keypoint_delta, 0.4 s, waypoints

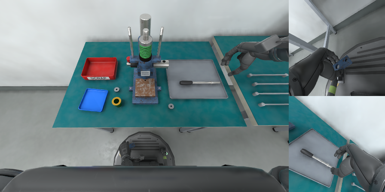R 343 304 273, 0 100 0, -1 0 100, 40, tips 15 19 125, 24 74 126, 6 75 125, -10 40 66, -21 39 60. L -129 879 -40, 0 100 0, 38 0 -92, 26, tips 16 -26 124, 22 -67 126, 4 -67 125, -12 -66 122, -27 -63 109. Base. Head 0 52. Camera 1202, 0 90 43, 100 0 0

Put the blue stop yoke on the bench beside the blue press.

R500500500501500496501501505t500500500i500500500m500500500r500500500l500500500 L487486496494499513506499485t500468488i498519493m500509497r500506498l500500500 B500500500
